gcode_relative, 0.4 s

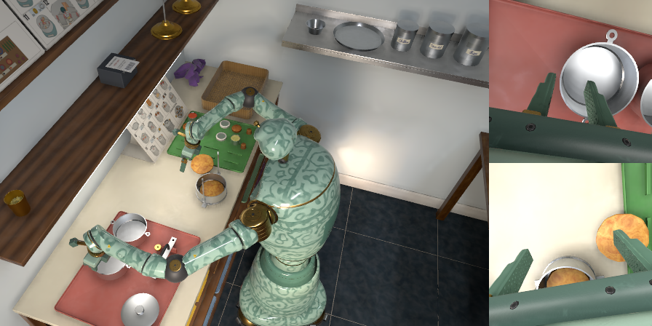R 566 -16 148, 24 6 -97, 23 -97 0, 110. L 589 566 120, 23 4 -97, 13 -99 -1, 40. Base. Camera -195 987 1556, 28 -60 -75, -89 -46 4

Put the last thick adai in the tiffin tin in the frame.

T1 G91 G1 X17.0 Y-72.2 Z-57.0 A-2.1 B9.7 C4.9 S110.0
